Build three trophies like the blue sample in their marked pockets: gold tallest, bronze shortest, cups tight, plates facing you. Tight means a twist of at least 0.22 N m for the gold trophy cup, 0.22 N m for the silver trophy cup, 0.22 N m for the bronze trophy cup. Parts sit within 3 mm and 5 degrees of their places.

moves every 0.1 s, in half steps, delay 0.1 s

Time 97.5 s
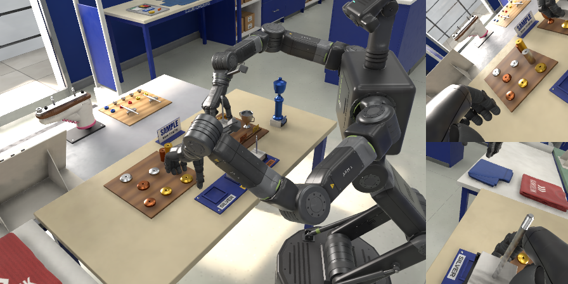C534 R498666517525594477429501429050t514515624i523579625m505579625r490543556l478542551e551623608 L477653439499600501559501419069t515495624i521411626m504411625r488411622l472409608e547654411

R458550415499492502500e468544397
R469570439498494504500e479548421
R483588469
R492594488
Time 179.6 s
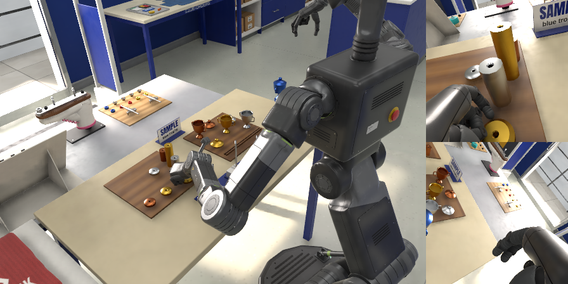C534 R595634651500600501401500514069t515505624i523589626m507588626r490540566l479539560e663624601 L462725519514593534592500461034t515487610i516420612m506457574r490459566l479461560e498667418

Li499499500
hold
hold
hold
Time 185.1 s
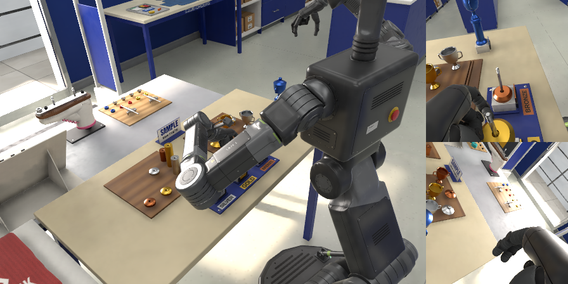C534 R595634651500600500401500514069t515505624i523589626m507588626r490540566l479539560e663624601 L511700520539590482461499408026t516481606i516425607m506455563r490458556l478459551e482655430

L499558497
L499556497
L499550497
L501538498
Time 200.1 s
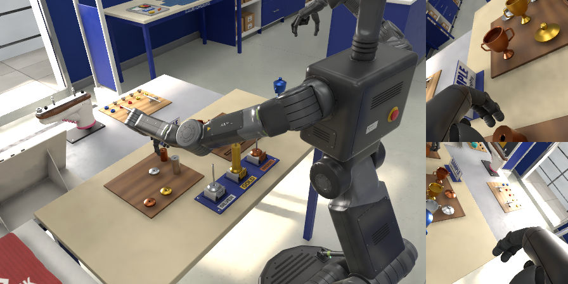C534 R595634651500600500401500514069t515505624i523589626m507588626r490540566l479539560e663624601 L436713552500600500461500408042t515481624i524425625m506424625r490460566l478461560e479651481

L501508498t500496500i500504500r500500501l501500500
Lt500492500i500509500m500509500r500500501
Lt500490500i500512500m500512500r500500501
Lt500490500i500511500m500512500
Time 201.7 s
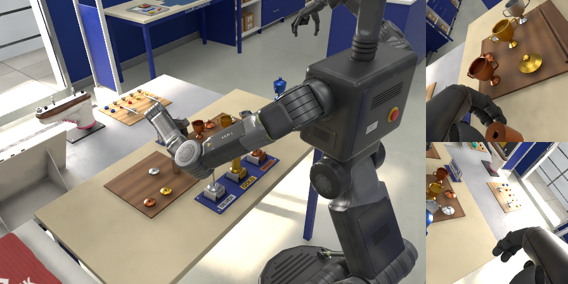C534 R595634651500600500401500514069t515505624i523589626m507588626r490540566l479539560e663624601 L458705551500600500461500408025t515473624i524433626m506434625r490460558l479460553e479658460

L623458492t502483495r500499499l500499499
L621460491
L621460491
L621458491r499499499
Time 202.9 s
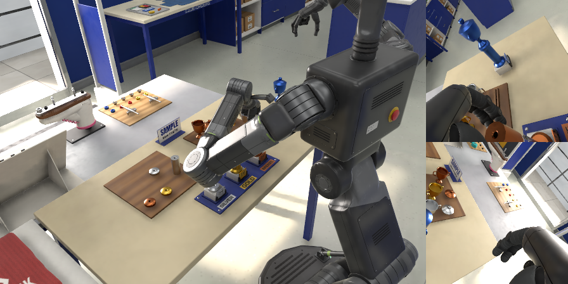C534 R595634652500600500401500514069t515505624i523589626m507588626r490540566l479539560e663624601 L530683546500600499461499408025t515473624i524433625m506434625r490458556l478459551e484665462

Lt502488497i499508498m500504498l500500499
hold
Li499509498
L499500497t501488497
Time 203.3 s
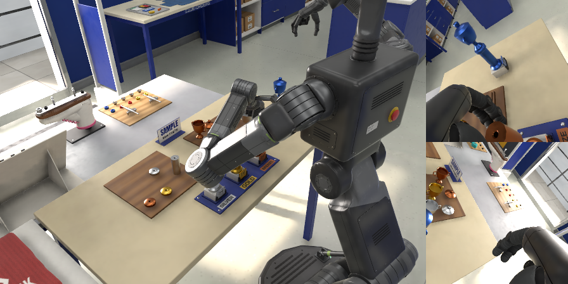C534 R595634651500600500401500514069t515505624i523589626m507588626r490540566l479539560e663624601 L532684546500600499461499408025t515473624i524433626m506433625r490457555l478458551e485666463

L498502495503500499500
L499506493
L499508493502500501500
L500510496
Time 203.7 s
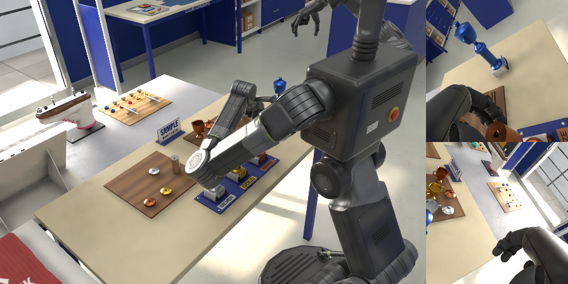C534 R595634652500600500401500514069t515505624i523589626m507588626r490540566l479539560e663624601 L532685545500600500461500408025t515473624i524433626m506433625r490457555l478458550e485667461

L499510497
L499510497
L499508497
hold
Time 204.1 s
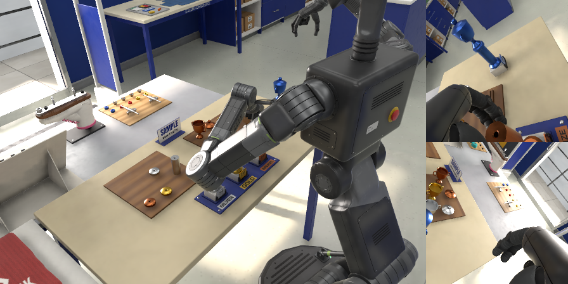C534 R595634652500600500401500514069t515505624i523589626m507588626r490540566l479539560e663624601 L532687545500600500461500408025t515473624i524433626m506433625r490457555l478458550e486667460

hold
hold
L499522497
L499546497
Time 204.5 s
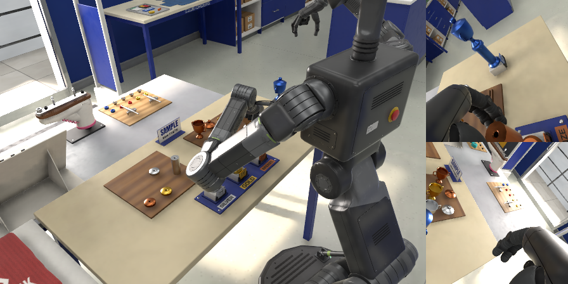C534 R595634652500600500401500514069t515505624i523589626m507588626r490540566l479539560e663624601 L531688545500600500461500408025t515473624i524433626m506433625r490457555l478458550e486668460

L500562496
L500560496
L499548497
L499534497t501491498i498507498m500503499
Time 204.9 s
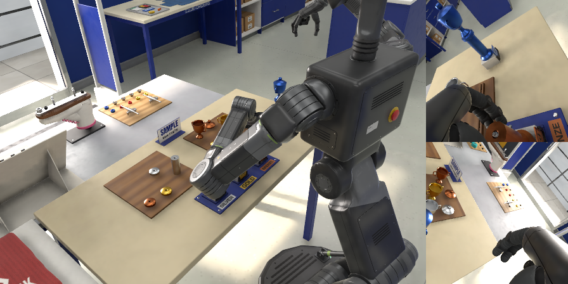C534 R595634651500600500401500514069t515505624i523589626m507588626r490540566l479539560e663624601 L532701545500600500461500408025t515473624i524433626m506433625r490457555l478458550e489671455

L501518498t500497500i499502500m500501500
L499508497t500501500i500499500m500499500
L499500497t500501500m500498500
Lt500501500i500498500m500498500
Lt500502500i500498500m500497500
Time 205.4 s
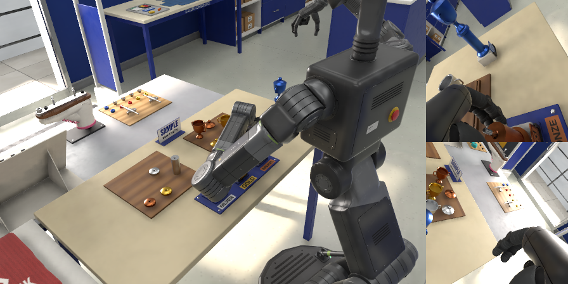C534 R595634651500600500401500514069t515505624i523589626m507588626r490540566l479539560e663624601 L532704545500600500461500408029t515475625i524431626m506432625r490457555l478458550e490672454

Lt500506500i500493500m500494500r500501502l500501501
Lr500503503l501503503
Lr500501505l500501504
Lr500501504l501501503
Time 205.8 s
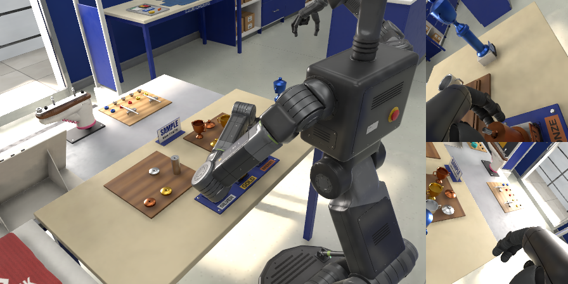C534 R595634651500600500401500514069t515505624i523589626m507588626r490540566l479539560e663624601 L531704545500600500461500408040t515480625i524425626m506426625r490459558l478461552e490672454

L499488497i499500500r500500507l501500505
L499466497
L501438498r500500504l500500504
L501416498l500500502
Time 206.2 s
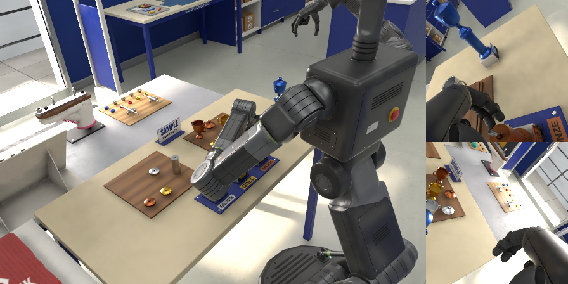C534 R595634651500600500401500514069t515505624i523589626m507588626r490540566l479539560e663624601 L531700545500600500461500408042t515481625i523424626m506426625r490460565l479461558e489671455

L493404495r500500501
L483402488
L461420475t500505500i500496500m500495501
L431452458t500506500i500494500m500493501
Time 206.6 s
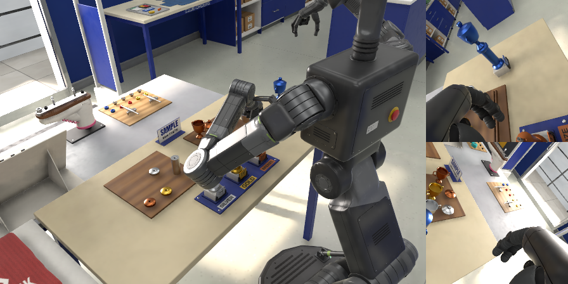C534 R595634652500600500401500514069t515505624i523589626m507588626r490540566l479539560e663624601 L529681544500600500461500408042t515481625i523424626m506425625r490460566l478461559e484666460

L409488444
L399518437
L398534439
L400540440
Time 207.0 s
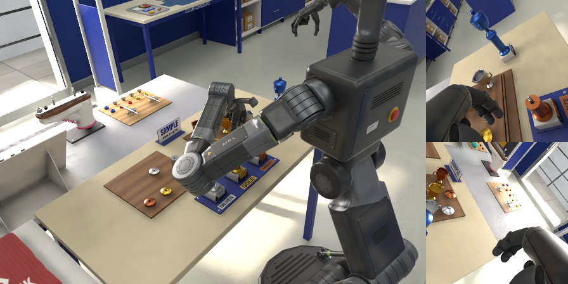C534 R595634651500600500401500514069t515505624i523589626m507588626r490540566l479539560e663624601 L511680533500600500461500408053t515487625i523419626m506419626r490460566l478461559e479656443

L397540441
L399540442
L399538442
L400540440
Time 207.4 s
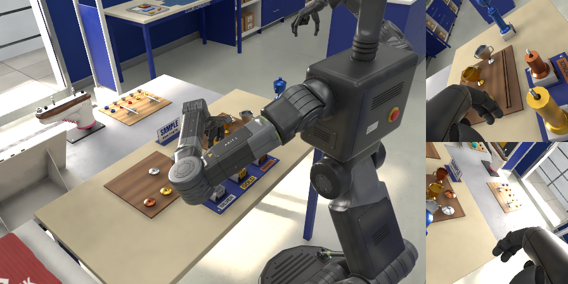C534 R595634651500600500401500514069t515505624i523589626m507588626r490540566l479539560e663624601 L489689521500600500461500408054t515487625i523419626m506419626r490460566l478461559e479645424

L400540440
L400540440
L399538442
L399538442
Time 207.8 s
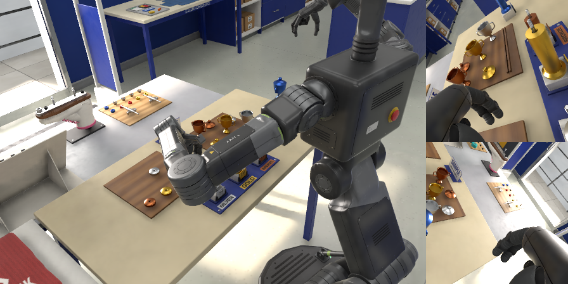C534 R595634651500600500401500514069t515505624i523589626m507588626r490540566l479539560e663624601 L468697509500600500461501408054t515487625i523419626m506419626r490460566l478461559e480637416

L400540440
L401540440
L403538443
L403536443
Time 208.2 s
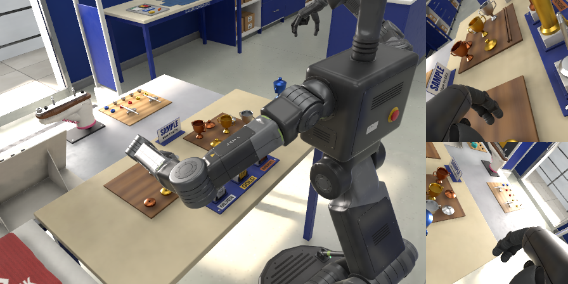C534 R595634651500600501401500514069t515505624i523589626m507588626r490540566l479539560e663624601 L447706497501600501461501408054t515487625i523419626m506419626r490460566l478461559e481640417

L415538450
L440540463
L466534479
L488516493
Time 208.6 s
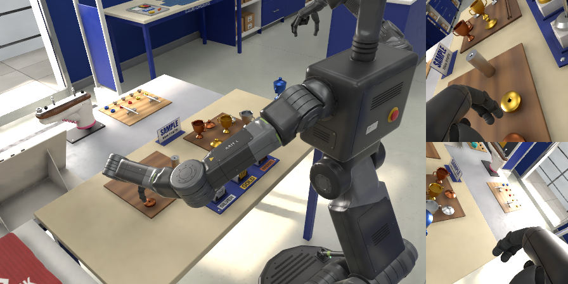C534 R595634651500600501401500514069t515505624i523589626m507588626r490540566l479539560e663624601 L431714488501600501461501408054t515487625i523419626m506419626r490460566l478461559e480648425

hold
hold
hold
L501498498
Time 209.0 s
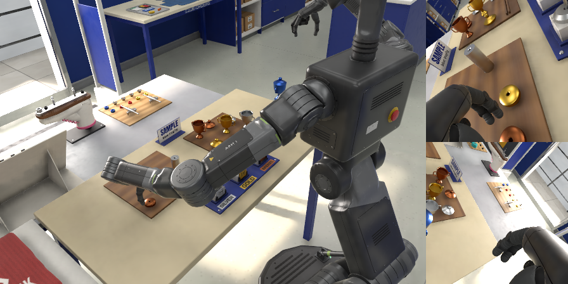C534 R595634651500600501401500514069t515505624i523589626m507588626r490540566l479539560e663624601 L430715488500600500461500408054t515487625i523419626m506419626r490460566l478461559e480649427

L501500498t500498500i500502500m500502500
L502510501t501495499i500502499m500502499
L504524502t500498500
L504530502i500501500
L503526499t500499500i500502500m500502500
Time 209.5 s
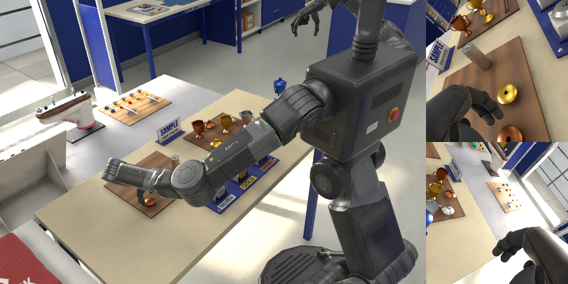C534 R595634651500600501401500514069t515505624i523589626m507588626r490540566l479539560e663624601 L430718488500600500461500408048t515484624i523421625m506421625r490460566l478461559e480650428

L503516499t500496500i500505500m500504500
L503508499
Lt500496500i500505500m501504500
Lt500496500i500504500m501504500
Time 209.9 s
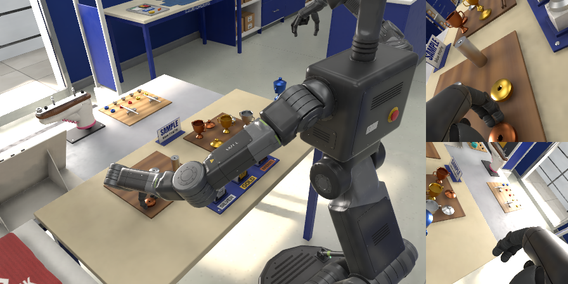C534 R595634651500600501401500514069t515505624i523589626m507588626r490540566l479539560e663624601 L431722488500600500461500408043t515482624i523425625m506424625r490460566l478461559e481652429

Lt500496500i500504500m500504500
Lt500496500i500505500m500504500
Lt500501500i500499500m500504500
Lt500497500i500501500m500501500
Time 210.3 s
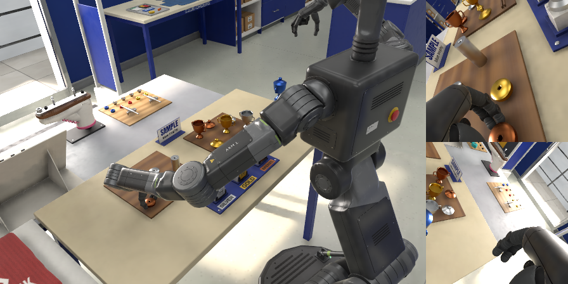C534 R595634651500600501401500514069t515505624i523589626m507588626r490540566l479539560e663624601 L431722488500600500461500408037t515481625i524428626m506429625r490460566l478461559e481652429

Lt500492498i500502499m500501499r500500498l501500499
Lt501488498i500505499m500503499r500500497l501500497
L502496501
L512480507m500505499r500500497l501500497
L527460514i499506499r500500497l501500498
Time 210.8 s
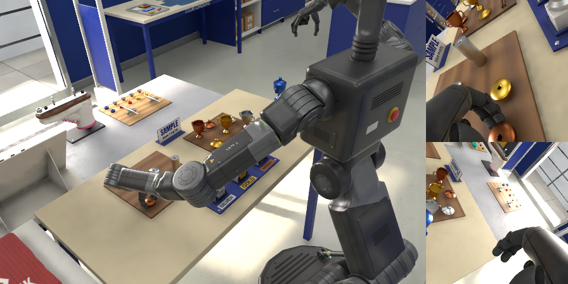C534 R595634651500600501401500514069t515505624i523589626m507588626r490540566l479539560e663624601 L431722488500600500461500408036t515479624i524428625m507428625r490460563l479461557e481652429

L556446531l500500498e503462453
L584444547r500500497l500500498e504454450
L604444557
L606446558i499505499r500499497l500499498
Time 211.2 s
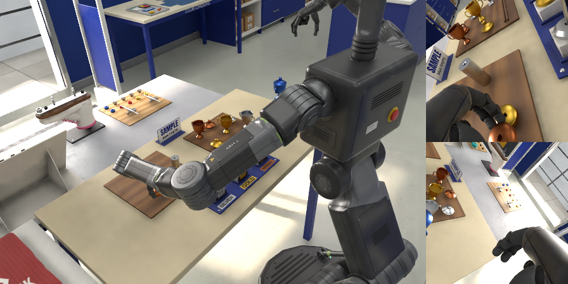C534 R595633651500600501401500514069t515505624i523589626m507588626r490540566l479539560e663624601 L441713494500600500461500408035t515479624i524429625m507428625r490460560l479461554e481646421

L607446559
L605446560t500492499i499504500r500499498l500499498
L605446560t500491499r500499498l500499499
L603444559i500505499l500499499
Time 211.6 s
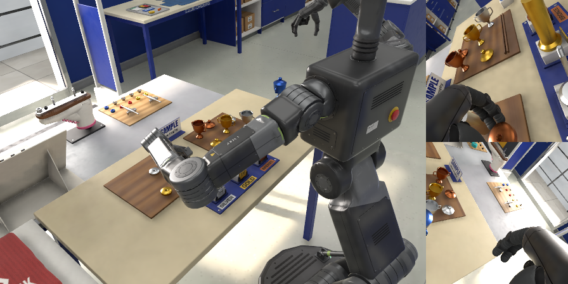C534 R595634651500600500401500514069t515505624i523589626m507588626r490540566l479539560e663624601 L463702506500600500461499408036t515479624i523429625m507428625r490459558l479460552e481639416

L606444558t500493499i500503499m500503499r499499499
L604446557
L603446559r500499500
L603446559r500499501l500500501
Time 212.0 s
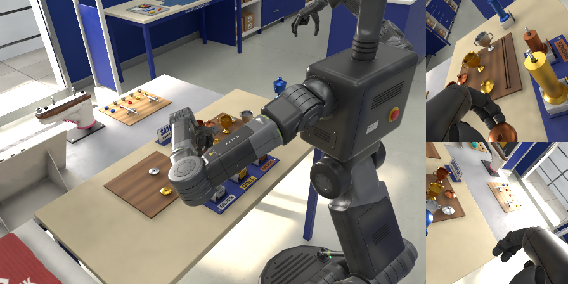C534 R595634651500600501401500514069t515505624i523589626m507588626r490540566l479539560e663624601 L484691518499600500461500408036t515479625i524429625m507428625r490458556l478459551e480641420

L603446559
L604446557
L604446557
L604448557
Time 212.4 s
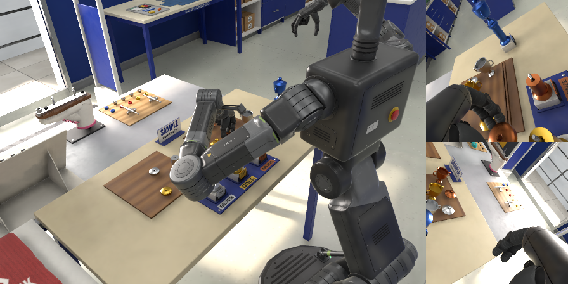C534 R595634651500600501401500514069t515505624i523589626m507588626r490540566l479539560e663624601 L506680531500600500461500408036t515479625i524429625m507428625r490457557l478459552e478652436

L602468557
L596494554502500501500
L573536538
L540570519
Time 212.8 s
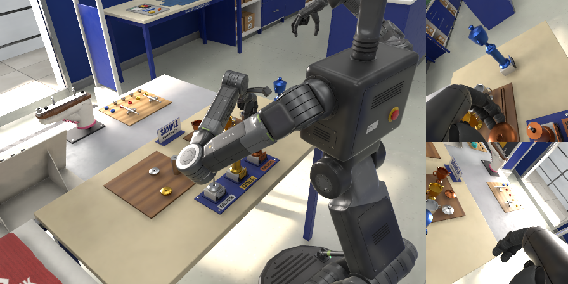C534 R595634652500600500401500514069t515505624i523589626m507588626r490540566l479539560e663624601 L527674543499600500461500408036t515479625i524429625m507428625r490457557l478459552e481660461

L515582504501500498500t501492499i499504500m500505499
L503570497t501491498i499505499r500500499l501500499
L500540496t501490498
Lt500493499i500503499m500503499
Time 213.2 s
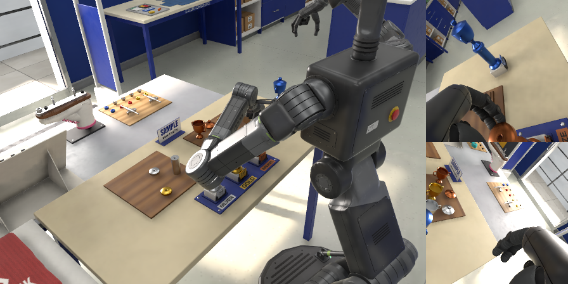C534 R595634651500600501401500514069t515505624i523589626m507588626r490540566l479539560e663624601 L532689546500600500461500408036t515479625i524429626m507429625r490457557l478459552e486667460

hold
Ll500500501
L499498497
hold
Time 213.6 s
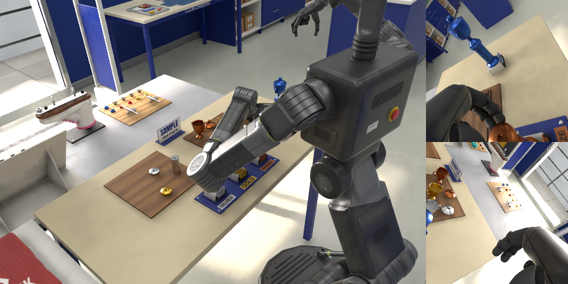C534 R595634652500600500401500514069t515505624i523589626m507588626r490540566l479539560e663624601 L532691546500600500461500408036t515479624i524429625m507428625r490457557l478459552e486668459

L498498495
L498498495
hold
hold
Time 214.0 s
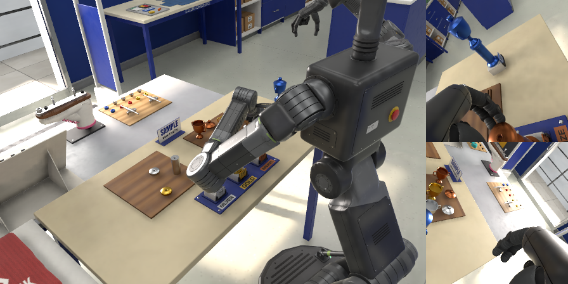C534 R595634652500600500401500514069t515505624i523589626m507588626r490540566l479539560e663624601 L532691546500600501461500408036t515479624i524429625m507428625r490457557l478459552e486668459

hold
L498502495501500503500
L498506495
L498508495
L500510496
L500510496
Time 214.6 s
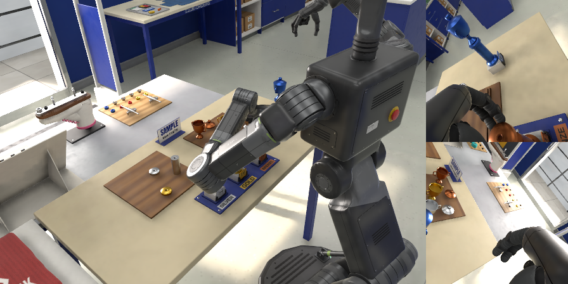C534 R595634652500600500401500514069t515505624i523589626m507588626r490540566l479539560e663624601 L532692545499600501461500408036t515479624i524429625m507428625r490457557l478459552e486668458

L499510497
L499510497
L501510498
L500510496
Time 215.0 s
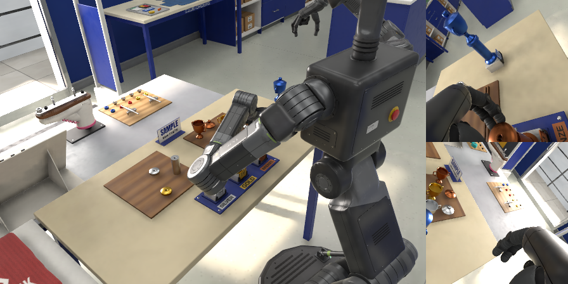C534 R595634652500600500401500514069t515505624i523589626m507588626r490540566l479539560e663624601 L532694545499600501461500408036t515479624i524429625m507428625r490457557l478459552e487669457

L499510497
L499510497
L499512497
L499510497
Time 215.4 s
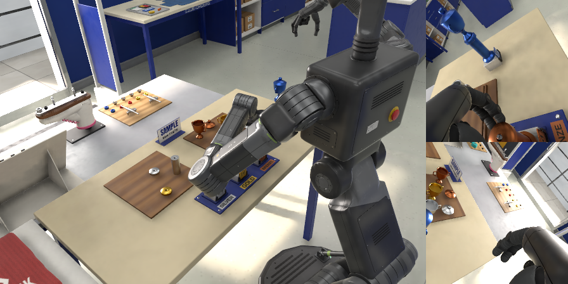C534 R595634652500600500401500514069t515505624i523589626m507588626r490540566l479539560e663624601 L532697545499600501461500408036t515479625i524429625m507428625r490457557l478459552e488669456

L499508497
hold
L499498497t501492499i499504500m500505499
Ll500500499
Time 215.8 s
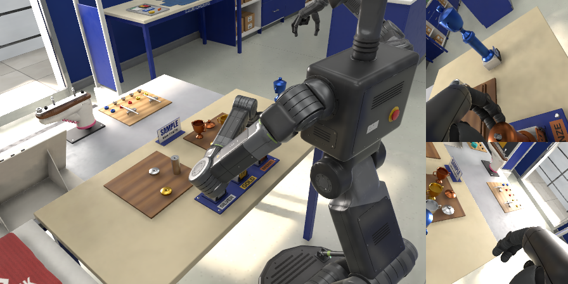C534 R595634651500600500401500514069t515505624i523589626m507588626r490540566l479539560e663624601 L532698545499600501461500408036t515479624i524429625m507428625r490457557l478459552e488670456

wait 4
Lt500495499i500502499m500503499
L500498496t500499500i500501500m500501500
Lt500501500i500499500m500499500
Lt500502500i500498500m500498500
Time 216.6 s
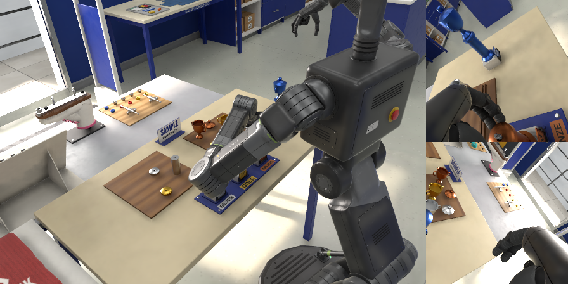C534 R595634652500600500401500514069t515505624i523589626m507588626r490540566l479539560e663624601 L532698545499600501461500408038t516480625i524428626m507428625r490457556l478459551e488670456

Lt500502500i500498500m500498500
L501498498t500503500i500497500m500497500
Lt500505500i500493500m500494500r500501502l500500501
Li500494500r500503504l500501503
Lr500502506l501503504
Lt499501500i500499500r500500504l501502505
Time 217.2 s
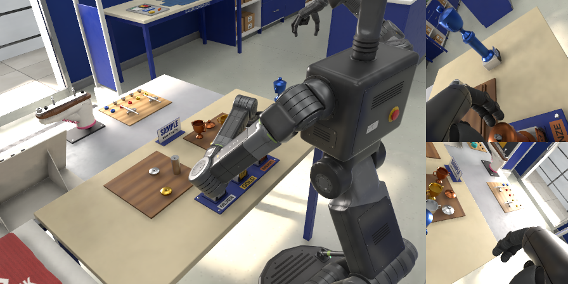C534 R595634651500600500401500514069t515505624i523589626m507588626r490540566l479539560e663624601 L532698545499600501461500408049t516485625i524421626m507422625r490459558l478459552e488670456

L499496497r500500503l501500503
L499494497r500500502l500499503
L493488495t500499500i500501500m500501500r500501503l500499503
L482478492r500500502l500500502
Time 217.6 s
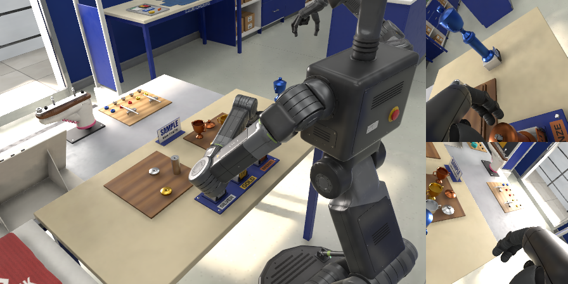C534 R595634651500600500401500514069t515505624i523589626m507588626r490540566l479539560e663624601 L532698545499600501461500408051t515486625i524420626m507421625r490460563l478461557e488670456

L457474488r500500502
L422484484t500499500i500501500l501501501
L394498479
L383504474
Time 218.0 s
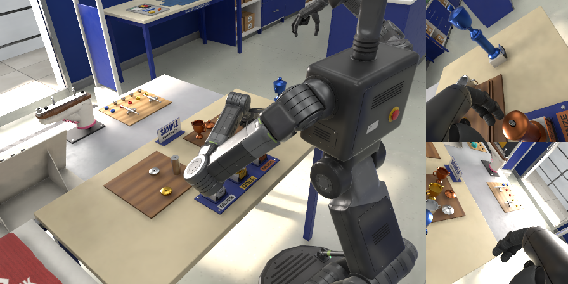C534 R595634652500600500401500514069t515505624i523589626m507588626r490540566l479539560e663624601 L523694544498600501461500408049t515485625i524421626m507421625r490460566l478461559e484665452

L383506474
L384504476498500499500
L384504476
L382502476
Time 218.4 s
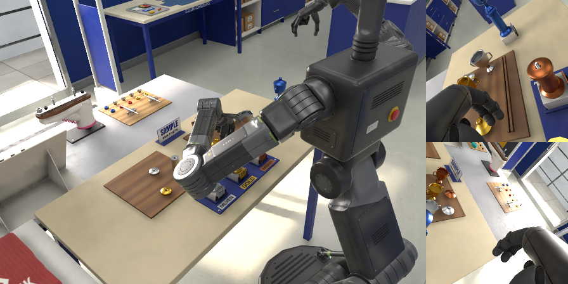C534 R595634651500600500401500514069t515505624i523589626m507588626r490540566l479539560e663624601 L499695539499600500461500408048t515485625i524422626m507422625r490460566l479461560e479656441

L383504474
L382504476
L385504475
L387502475500500500500
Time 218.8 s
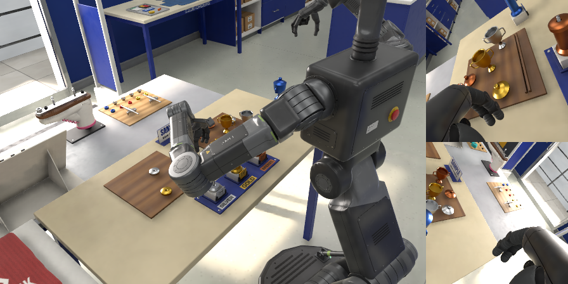C534 R595634651500600500401500514069t515505624i523589626m507588626r490540566l479539560e663624601 L474696534499600500461500408048t515485625i524422626m507422625r490460566l479461560e477651438

L398508478
L428516485
L458520491
L483512495
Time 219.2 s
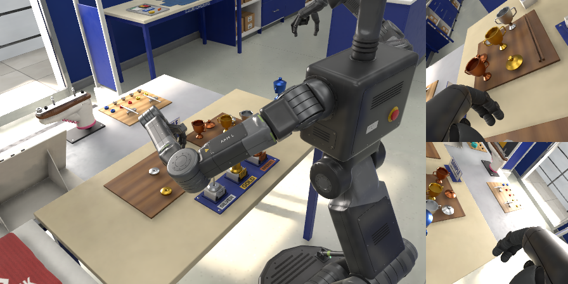C534 R595634651500600500401500514069t515505624i523589626m507588626r490540566l479539560e663624601 L454699531500600500461500408048t515485625i524422626m507422625r490460566l479461560e476650441

hold
hold
hold
hold
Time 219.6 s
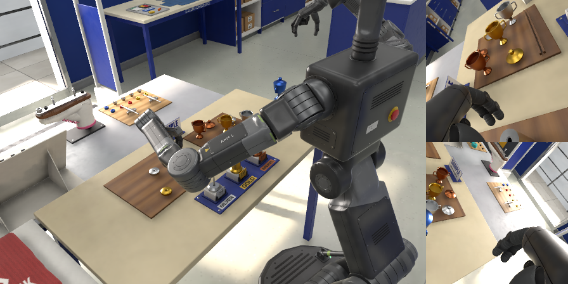C534 R595634651500600501401500514069t515505624i523589626m507588626r490540566l479539560e663624601 L451700530500600500461500408048t515485625i524422626m507422625r490460566l479461560e476651442

hold
L503498499
hold
L503498499
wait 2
L502518501t500496500i500504500m500504500
L500536500t500496499i500503499m500502499l500500499
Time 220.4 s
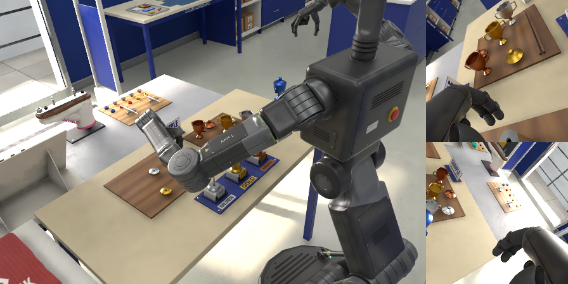C534 R595634651500600500401500514069t515505624i523589626m507588626r490540566l479539560e663624601 L452700530499600500461500408048t515485625i524422626m507422625r490460566l479461560e476651442

L501542498t500498500i500502500m500502500
L501532498t500498500i500502500m500501500
L503520499500500500500t500493499i499504500m499504500r500500498l500499499
L501508498t500496500i500504500m500504500r500500501l500500501
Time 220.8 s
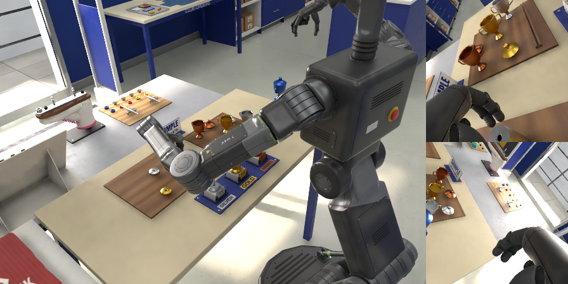C534 R595634651500600500401500514069t515505624i523589626m507588626r490540566l479539560e663624601 L452708530500600500461500408042t515482624i524425625m507424625r490460566l479461559e478654443

Lt500492500i500508500m500509500r500500501l500500501
Lt500490500i500511500m500511500r500500501
Lt500489500i500511500m500511500
Lt500496499i500501499m500500499r500500499l500500499
